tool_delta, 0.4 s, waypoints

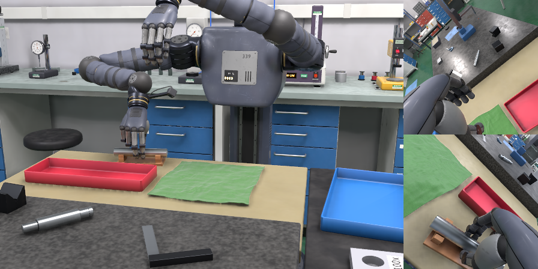R -185 406 1328, 0 100 -1, -7 -1 -100, 20, tips 15 29 125, 24 63 126, 6 64 125, -10 40 66, -21 39 59. L -118 111 1167, 0 100 0, 29 0 96, 45, tips 15 -17 124, 21 -77 125, 4 -77 125, -12 -78 122, -27 -80 109. Base. Camera 1238, 0 26 97, 100 1 0

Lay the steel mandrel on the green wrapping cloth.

R500500500500500500481t503530487i497484493m499487493r500500497l500500498 L500500500500500500501t500500500i500500501m500500500r500500500l500500500 B500500500
